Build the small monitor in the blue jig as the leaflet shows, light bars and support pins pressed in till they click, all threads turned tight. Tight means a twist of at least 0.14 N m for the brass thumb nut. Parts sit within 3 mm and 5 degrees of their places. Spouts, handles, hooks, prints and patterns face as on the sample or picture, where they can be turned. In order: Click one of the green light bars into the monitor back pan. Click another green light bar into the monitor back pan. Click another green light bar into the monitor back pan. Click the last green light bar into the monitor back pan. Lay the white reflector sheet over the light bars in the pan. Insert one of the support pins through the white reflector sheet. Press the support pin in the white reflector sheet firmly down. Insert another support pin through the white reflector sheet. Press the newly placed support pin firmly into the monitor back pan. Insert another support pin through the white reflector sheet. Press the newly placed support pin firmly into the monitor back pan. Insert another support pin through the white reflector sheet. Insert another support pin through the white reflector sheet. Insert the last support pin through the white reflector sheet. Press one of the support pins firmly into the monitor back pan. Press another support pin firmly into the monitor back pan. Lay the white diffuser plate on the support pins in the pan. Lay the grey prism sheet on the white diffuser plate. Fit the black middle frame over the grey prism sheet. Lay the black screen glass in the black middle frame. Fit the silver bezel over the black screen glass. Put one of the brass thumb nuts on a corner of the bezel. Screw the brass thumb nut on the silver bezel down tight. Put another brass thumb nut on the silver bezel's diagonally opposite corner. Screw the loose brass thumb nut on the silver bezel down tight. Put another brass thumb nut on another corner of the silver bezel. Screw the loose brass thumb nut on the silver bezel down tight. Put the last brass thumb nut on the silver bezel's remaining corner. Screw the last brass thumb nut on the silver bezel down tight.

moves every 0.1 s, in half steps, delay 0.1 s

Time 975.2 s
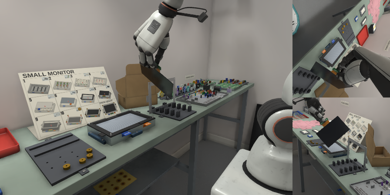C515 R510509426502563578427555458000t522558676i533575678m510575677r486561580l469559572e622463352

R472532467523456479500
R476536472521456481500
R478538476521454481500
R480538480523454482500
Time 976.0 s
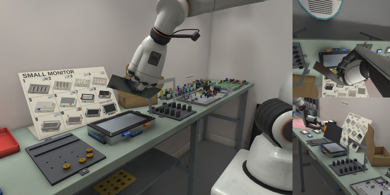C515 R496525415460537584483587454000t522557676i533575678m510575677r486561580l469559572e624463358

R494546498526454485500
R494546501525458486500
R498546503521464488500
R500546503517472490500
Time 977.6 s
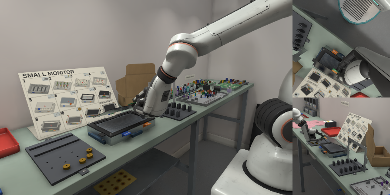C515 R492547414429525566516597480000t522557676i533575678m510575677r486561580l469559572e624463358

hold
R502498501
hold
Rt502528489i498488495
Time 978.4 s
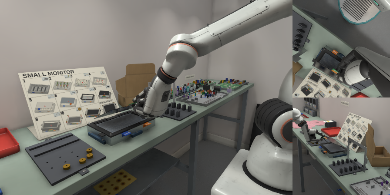C515 R492548414429525566516597480000t522556676i534574677m510575677r486561580l469559572e623463358

R500522503500500497500
R502514504501500498500
R502508501501500498500
R502512497504500495500
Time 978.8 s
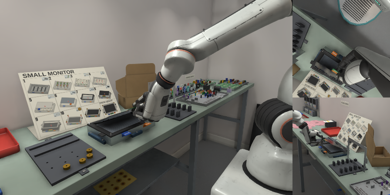C515 R491553415429527565518596480000t521556676i534574677m510575677r486561580l469559572e620462358

R504518495500500493500
R505522494493500490500
R506526495488500486500
R505528496486500485500
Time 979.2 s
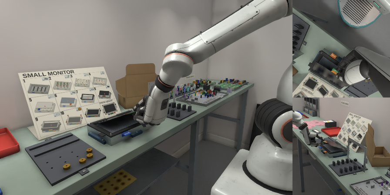C515 R492557414431532565523595478000t522557676i534575678m510575677r486561580l469559572e617462359

R504530498485500484500
R504530498485500484500
R503528500488500486500
R500526500490500490500
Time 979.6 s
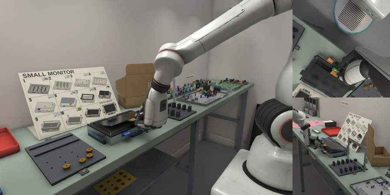C515 R493565413435547560534588468000t522558676i534575678m510575678r486561580l469559572e610461360

R499526502493500492500
R500522503495500494500
R500518503495500496500
R500512503497500498500
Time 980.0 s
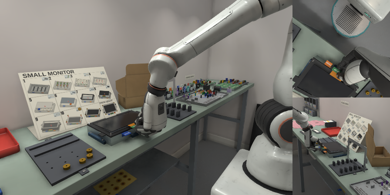C515 R493571412438554558540584464000t522558676i534577678m511577678r486561580l469559572e604460361

R502510501
R501506498t502525489m497484491
hold
hold
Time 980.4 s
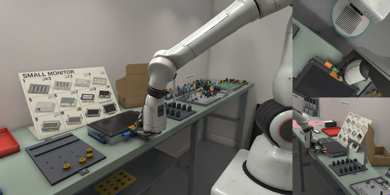C515 R493572413438554557540584463000t522558676i535577678m510577679r486561580l469559572e603460361

hold
Rt502519493i497489496m499488494
Rt500507498i499496499m500496498
Rt500499500i500501500m500501500
Rt500499500i500501500m500501500
Rt500499500i500502500m500502500
Rt500499500i500502500m500502500
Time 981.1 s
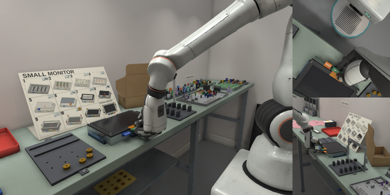C515 R493573412439555557540584463002t522555676i534579679m510578679r486561580l469559572e603460361

Rt500495500i500506500m500507500r500499502l500499502
Rt500490500i500507499m499508499r500500505
Rt500489500r500498505l501497507
Rt500493500m500502499r500498509l501498505
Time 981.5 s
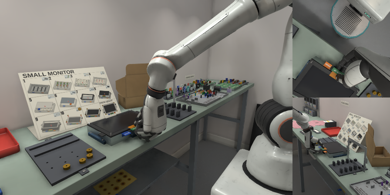C515 R493573412439555557541583463016t522548676i534585678m509585678r486560583l469558574e602460361

Rt500500501i499501500m500501500r500498508l501497505
Rr500499507l501498504
R503498500r500500503l501499504
R507498498t500501500r500499502
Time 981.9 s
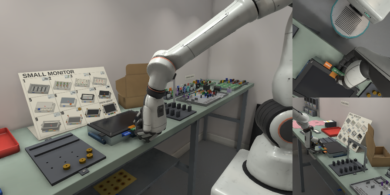C515 R493573412439555557541583463020t522546677i533587678m509586678r486558592l470554581e602460361

R512498491l501501502
R519496484l500501502
R527490477
R535478469
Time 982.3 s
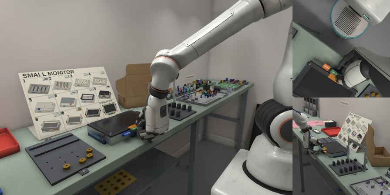C515 R496572410439555557540584463019t522546677i533587678m509586678r486557594l470555584e605460361

R538468466
R530468473
R520476483
R512488491
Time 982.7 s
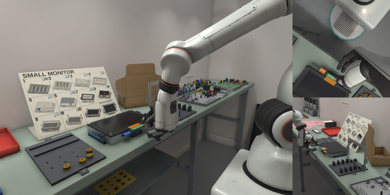C515 R503566403439555557540584463019t522546677i533587678m509587678r486557593l469555584e617462359

hold
hold
hold
R504498508497508500500
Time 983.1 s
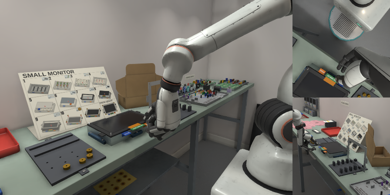C515 R504565402439555557540583463019t522546677i533587678m509587678r486557593l469555584e619462359

R510498517493518500500
R516496532487530498500
R522494544481542499500
R526492552480550500500
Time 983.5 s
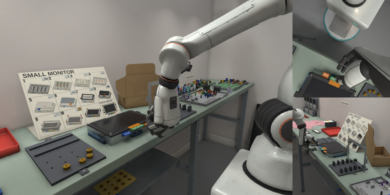C515 R507565407450560562533580450019t522546677i533587678m509587678r486557593l469555584e617462358

R528492553480552497500
R530492554480552497500
R531492555478552499500
R535492558478552499500
